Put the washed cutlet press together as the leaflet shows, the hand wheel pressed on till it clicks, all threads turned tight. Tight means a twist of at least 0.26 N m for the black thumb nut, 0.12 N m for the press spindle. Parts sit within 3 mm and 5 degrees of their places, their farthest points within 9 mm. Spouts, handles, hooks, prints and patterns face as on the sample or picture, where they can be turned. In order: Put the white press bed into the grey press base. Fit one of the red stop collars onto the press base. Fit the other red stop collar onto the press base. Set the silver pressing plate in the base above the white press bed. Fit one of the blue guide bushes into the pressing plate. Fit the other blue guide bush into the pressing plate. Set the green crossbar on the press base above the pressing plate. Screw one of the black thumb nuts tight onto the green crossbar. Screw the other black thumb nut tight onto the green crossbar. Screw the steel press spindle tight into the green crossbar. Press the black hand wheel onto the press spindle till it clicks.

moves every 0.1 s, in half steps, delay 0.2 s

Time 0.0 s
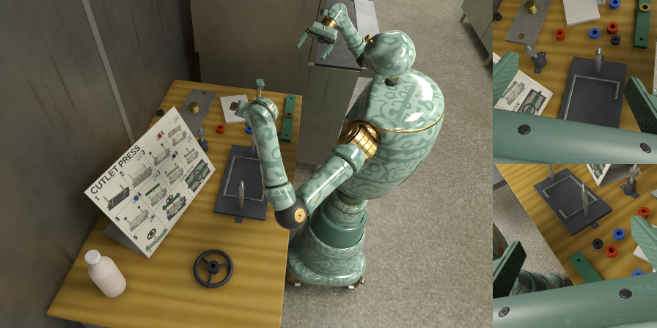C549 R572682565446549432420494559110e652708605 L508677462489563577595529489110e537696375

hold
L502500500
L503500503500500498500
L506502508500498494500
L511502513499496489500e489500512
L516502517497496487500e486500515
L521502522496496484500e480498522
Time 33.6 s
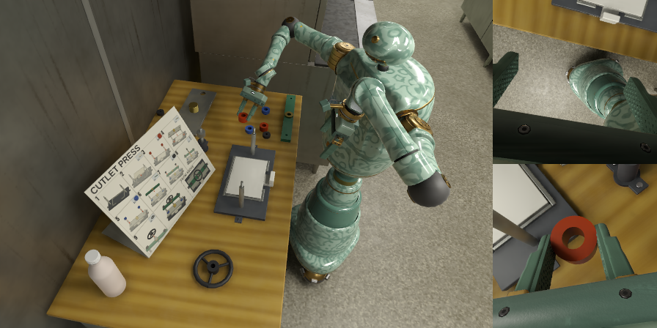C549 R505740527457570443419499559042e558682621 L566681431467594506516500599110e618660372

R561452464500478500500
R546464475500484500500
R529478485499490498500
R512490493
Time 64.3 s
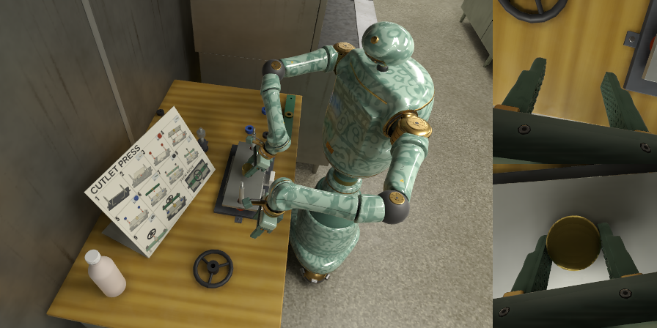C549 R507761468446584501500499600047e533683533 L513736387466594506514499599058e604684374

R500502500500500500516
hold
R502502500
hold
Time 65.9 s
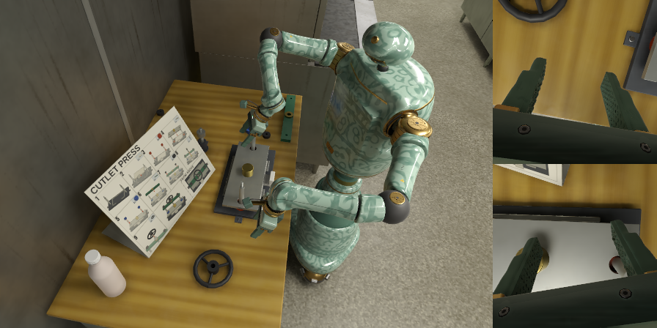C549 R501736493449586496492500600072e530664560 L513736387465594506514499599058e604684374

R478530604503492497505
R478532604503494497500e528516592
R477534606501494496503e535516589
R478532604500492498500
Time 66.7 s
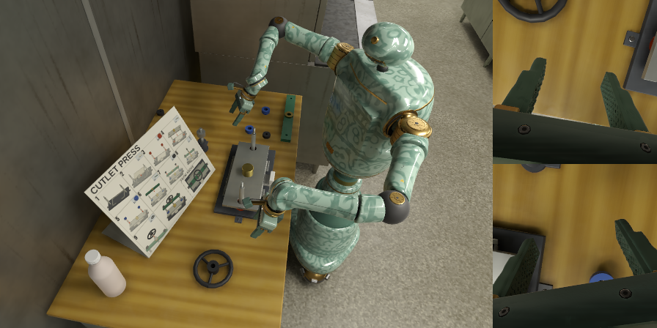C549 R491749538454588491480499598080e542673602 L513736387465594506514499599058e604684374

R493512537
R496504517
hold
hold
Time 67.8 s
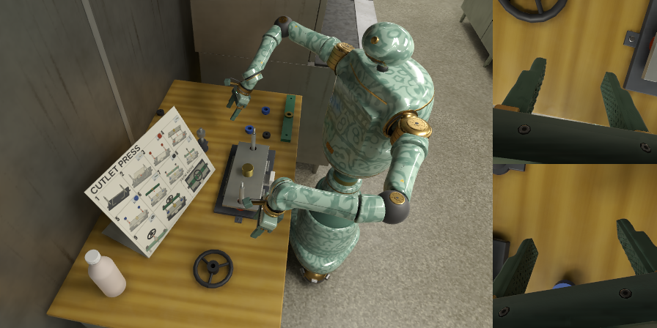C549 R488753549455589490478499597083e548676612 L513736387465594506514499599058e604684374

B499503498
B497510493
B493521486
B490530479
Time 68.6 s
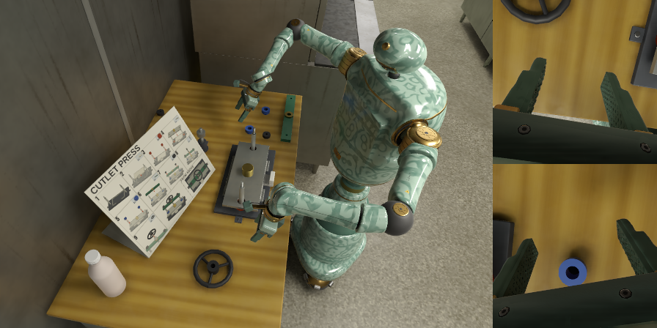C549 R500753547455589494485499599083e562676606 L514736383466594508521499598058e603684365

B491528481
B494519487
hold
hold
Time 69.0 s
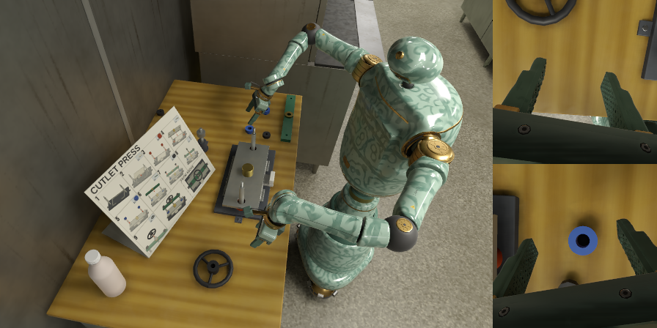C549 R510753543454589496491499600083e578676597 L514736379466594510527499596058e602684354

hold
hold
hold
hold
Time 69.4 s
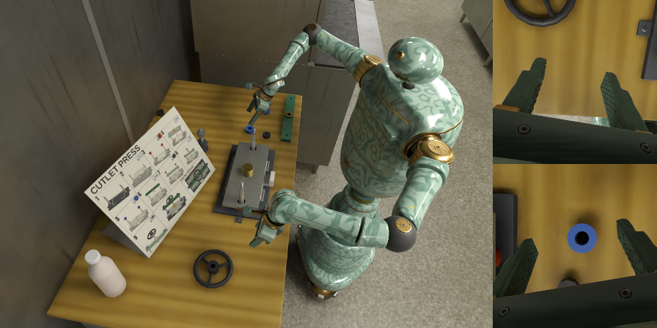C549 R511754543455589497492499600083e579676596 L514736379467594510528499596058e602684353

hold
hold
hold
hold
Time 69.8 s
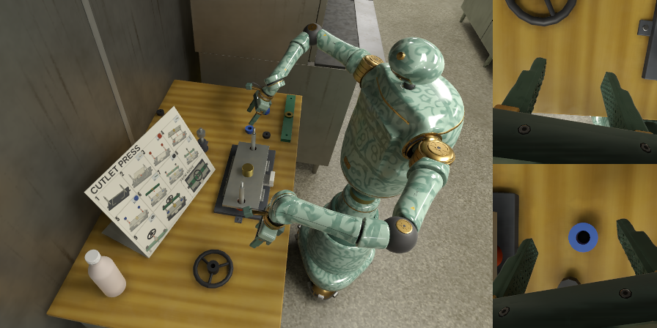C549 R511753543455589497492499600083e579676596 L514736379467594511528499596058e602684353

R502514500500500500493
R501530502500500500480
R501550504
R501562504
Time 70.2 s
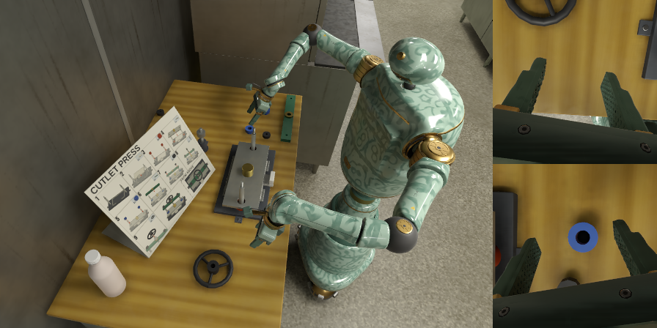C549 R511754543455589497492499600076e579677596 L514736379467594511528499596058e602684353

R503564503
R501554502
R502540500
R502528500500500500497
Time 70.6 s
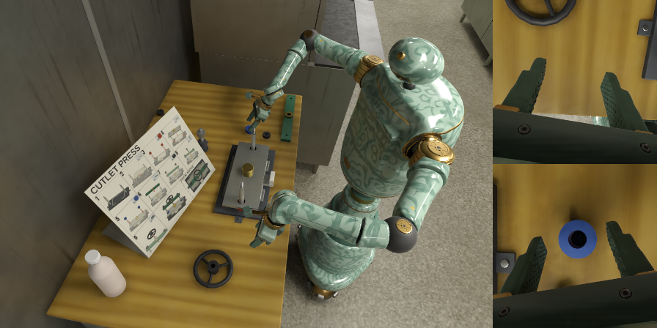C549 R511768544455589497491499600063e577682594 L514736379467594511528499596058e602684353

R502514500
hold
hold
hold
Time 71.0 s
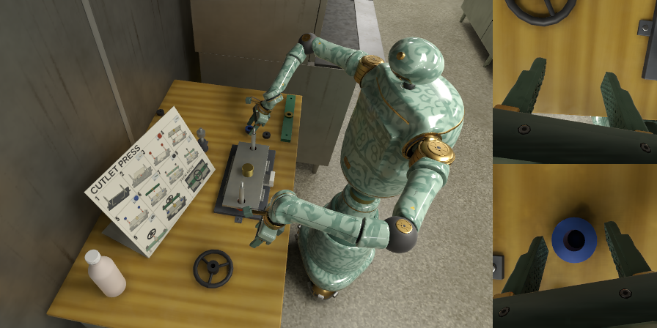C549 R512773544455589497491499600060e576686593 L514736379467594511528499596058e602684353

hold
R500498500500500500460
R500498500500500500460
R500498500500500500460
R502500500500500500490
R502490500500500500490e497488497
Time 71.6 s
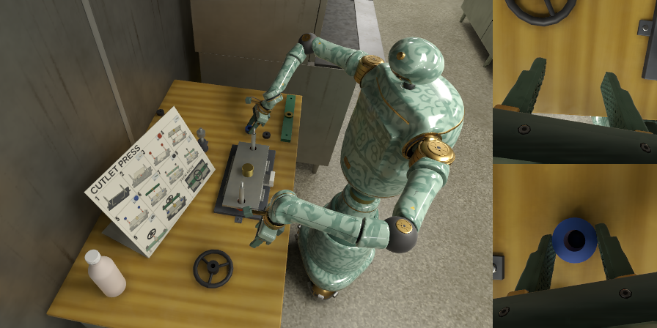C549 R511773544455589497491499600042e576686593 L514736379467594511528499596058e602684353

R502470500500500500490e505480505
R500446494500498500500e508474508
R502426486500496500500e510466509
R500410475500494500500
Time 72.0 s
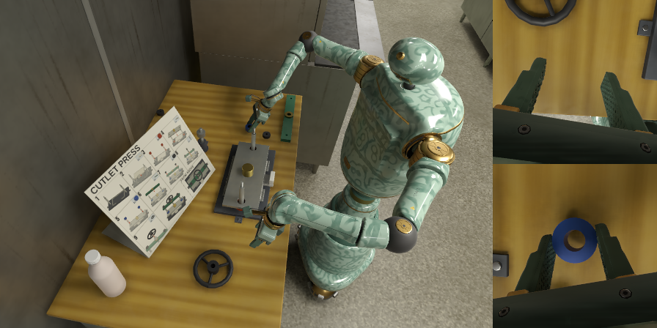C549 R511771544455589497491499600042e576684593 L514736379467594511528499596058e602684353

R500402461500490500500
R500400452500488500500
R500400451500488500500
R499402446500486500500e489450479
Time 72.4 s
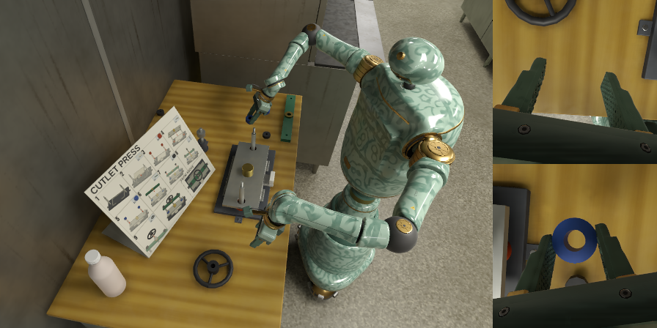C549 R512750537455589494485499599042e578676594 L514736379467594511528499596058e602684353

R500408436500486500500
R498418425500486500500
R498434413500486498500
R498450402500484500500
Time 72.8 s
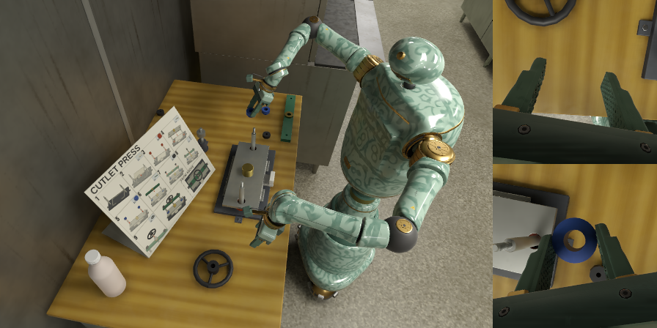C549 R511730525455589490476499597042e576666590 L514736379467594511528499596058e602684353

R498468396500486500500
R499484392498486500500
R500498388498486500500e457490417
R500506388500486502500
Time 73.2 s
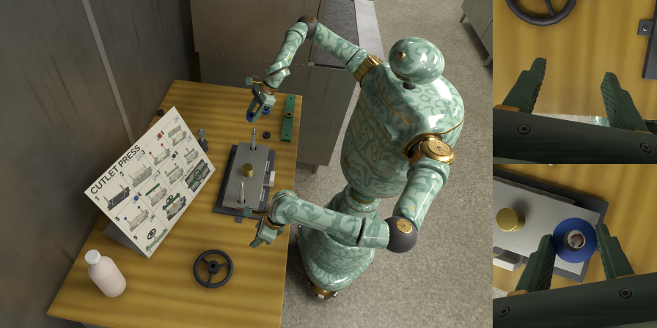C549 R511721507457589487467498594042e568659578 L514736379467594510528499596058e602684353

R497508390500488502500
R497510390498488501500
R499510390498488500500
R500510388500488502500
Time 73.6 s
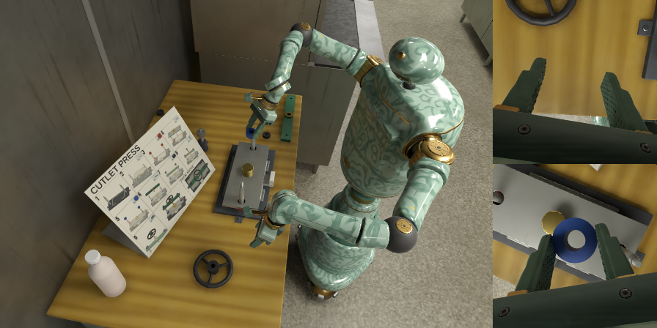C549 R510722480459589482457499590042e559658559 L514736379467594510528499596058e602684353

R497508390500488502500
R497508392498488501500
R498508396498488501500
R498508411500490502500
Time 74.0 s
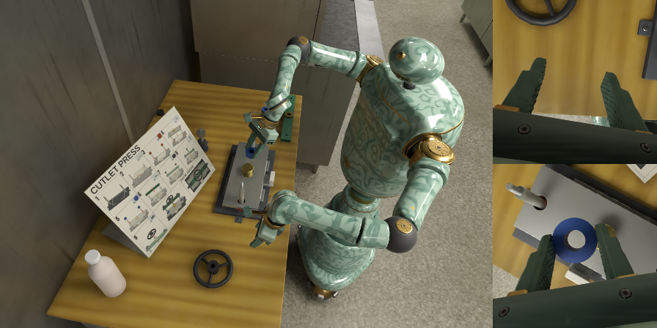C549 R510724456461590478449499586042e555661538 L514736379467594510528499596058e602684353

R498506435500492502500
R499504463
R497500487
R498498500
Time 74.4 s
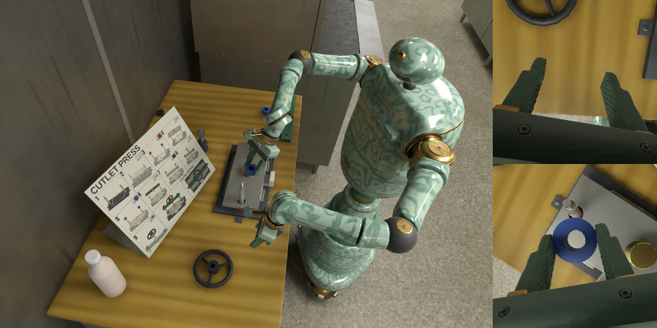C549 R510726438462589476443499582042e555666521 L514736379467594511528499596058e602684353

R500498502500498500500
hold
R502500500500500500500
R497500497
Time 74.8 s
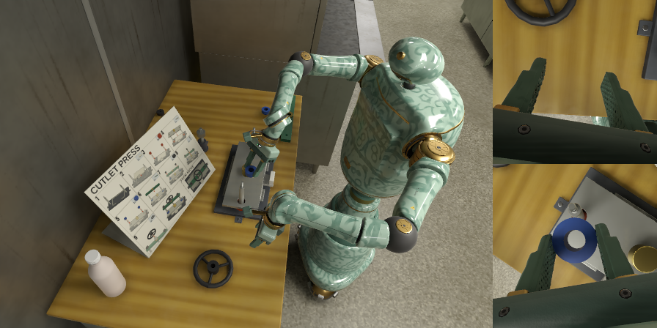C549 R510726438462589475442499582042e555666519 L514736379467594511528499596058e602684353

R487502493
R479504486
R472506480
R471504478
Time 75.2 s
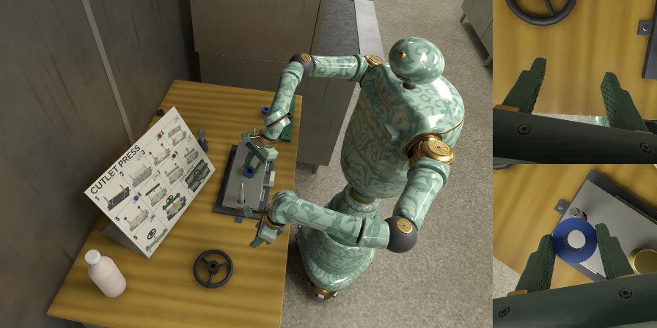C549 R509726437462589475443499582042e556667517 L514736379467594511528499596058e602684353

R475504483
R484508490
R493520496
R500532500
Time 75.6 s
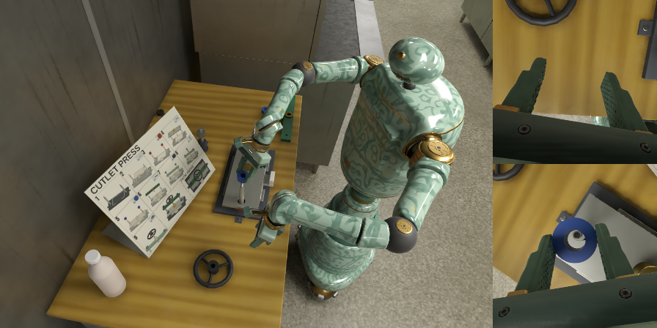C549 R502727432463589475443499582042e557671510 L514736379467594511528499596058e602684353

R502536500
R502532500
R502524500
R500518502
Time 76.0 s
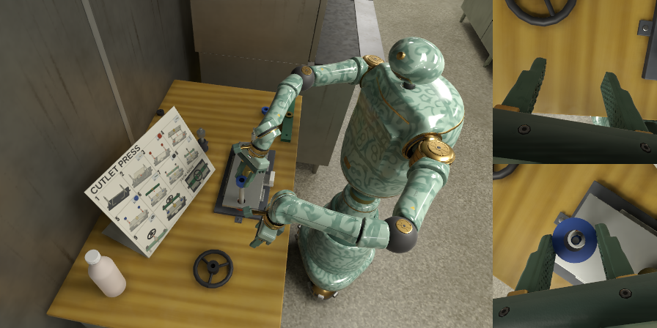C549 R502734432462589475443499582042e557675509 L514736379467594511528499596058e602684353

R500514502
R502510500
hold
hold
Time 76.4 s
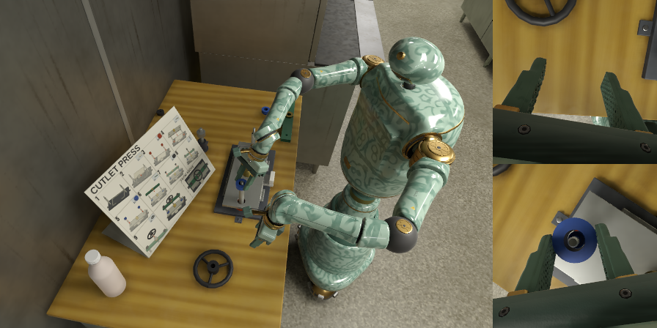C549 R502738432462589475443499582042e557677509 L514736379467594511528499596058e602684353

hold
hold
R500514500
R500532500
R502550500
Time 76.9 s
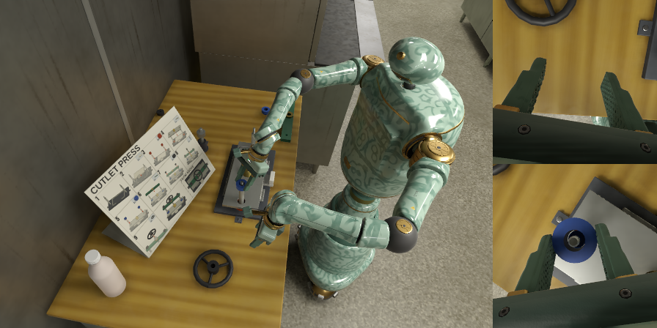C549 R502739432462589475443499582042e557678509 L514736379467594511528499596058e602684353

R502562500
R502566500
R502564500
R502552500
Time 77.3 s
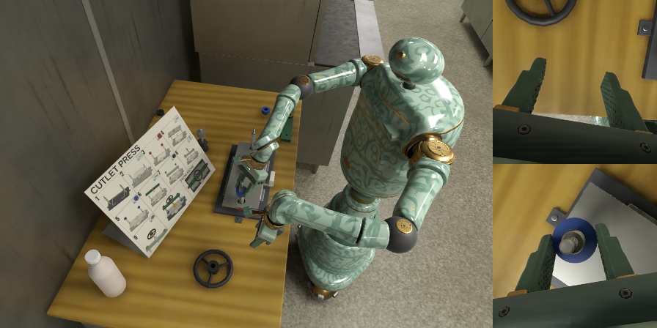C549 R502750432463589475442499582042e557684507 L514736379467594511528499596058e602684353

R502540500
R500526500
R502520500
hold
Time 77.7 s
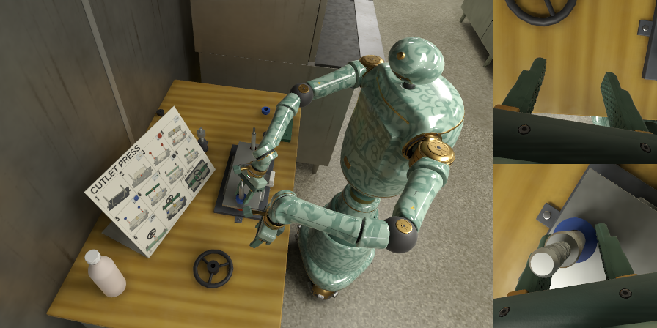C549 R502761432462589475442499582042e558691506 L514736379467594511528499596058e602684353

R502504500
hold
hold
R502504500500500500516
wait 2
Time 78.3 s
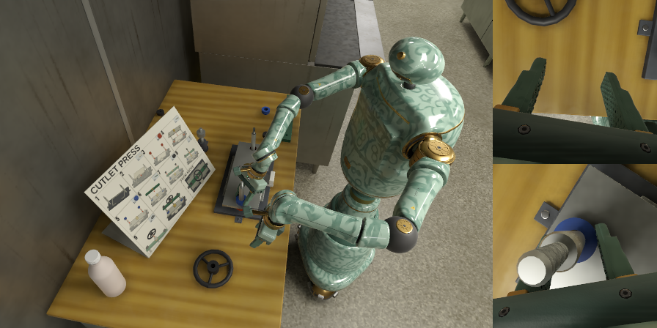C549 R502762432462589475442499582042e559693505 L514736379467594511528499596058e602684353

hold
R505492503
R512478509
R522458518
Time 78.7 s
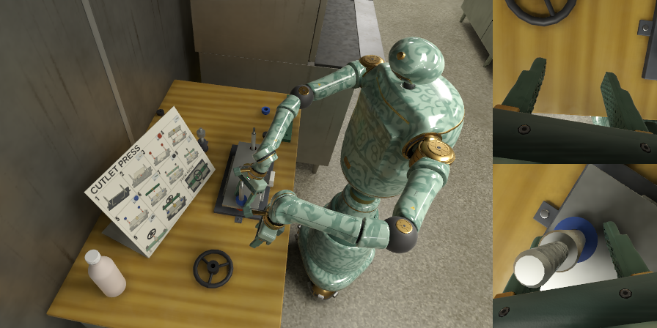C549 R502763432462589475442498582058e559693505 L514736379467594511528499596058e602684353

R535440523
R543434536500502500500
R546440547500504500500
R547456566500508498503
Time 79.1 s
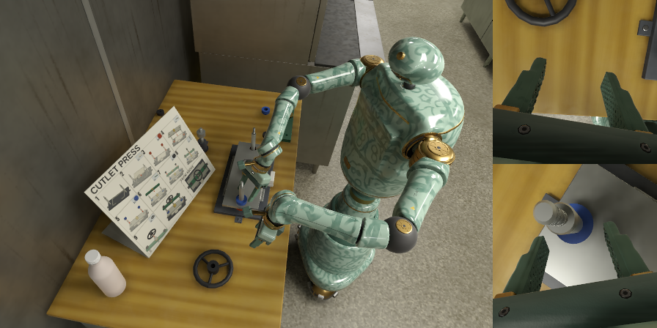C549 R506755435462589475443498582058e555685513 L514736379467594511528499596058e602684353

R544480586500512498500
R541498597500514498500e497464586
R542504602500516498500
R542504602500518498504
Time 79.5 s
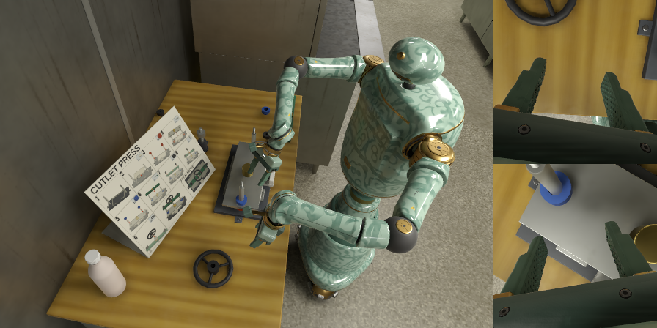C549 R516746448460589477447499585061e553674528 L514736379467594511528499596058e602684353

R542506602500518498500
R542506602502516499500
R542506602502516500500
R538506603502518500504
